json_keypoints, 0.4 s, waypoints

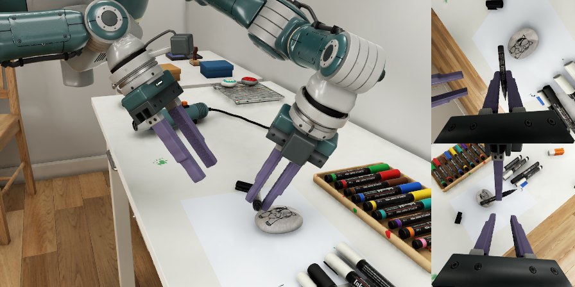R 315 141 125, 32 48 -82, 73 -68 -11, 32. L 355 215 80, -34 -30 -89, 51 74 -45, 12. Camera 856 -41 390, -87 33 -38, 35 94 0
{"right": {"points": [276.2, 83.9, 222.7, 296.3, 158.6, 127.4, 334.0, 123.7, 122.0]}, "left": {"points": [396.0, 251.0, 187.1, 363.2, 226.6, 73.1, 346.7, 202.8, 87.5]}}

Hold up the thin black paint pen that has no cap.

{"right": {"points": [276.2, 83.8, 222.6, 296.3, 158.6, 127.4, 334.0, 123.6, 121.9]}, "left": {"points": [392.2, 262.8, 187.5, 358.1, 220.3, 80.2, 353.2, 203.7, 90.2]}}
